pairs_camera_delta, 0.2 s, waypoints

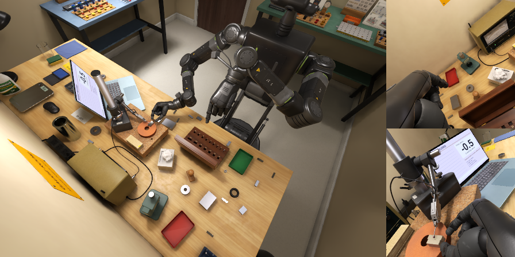R -215 -56 1009, -54 84 -2, -81 -51 28, 5, tips 15 32 124, 16 60 125, 7 43 74, -10 40 66, -21 39 59. L 89 -68 714, -4 54 84, 59 -67 45, 72, tips 15 12 123, 15 -105 124, 6 -44 74, -10 -40 66, -21 -39 60. Base. Camera 1712, 4 -54 -84

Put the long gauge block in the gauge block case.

R: position x=+0 y=-1 z=+1 grip=+1 thumb thumb_x=+0 thumb_y=+0 thumb_z=+0 index index_x=+0 index_y=+1 index_z=+0 middle middle_x=+0 middle_y=+0 middle_z=+0 ring ring_x=+0 ring_y=+0 ring_z=+0 little little_x=+0 little_y=+0 little_z=+0 | L: position x=+0 y=+1 z=+0 grip=-1 thumb thumb_x=+0 thumb_y=+0 thumb_z=+0 index index_x=+0 index_y=+0 index_z=+0 middle middle_x=+0 middle_y=+0 middle_z=+0 ring ring_x=+0 ring_y=+0 ring_z=+0 little little_x=+0 little_y=+0 little_z=+0 | base forward=+0 left=+0 turn_left=+0.0
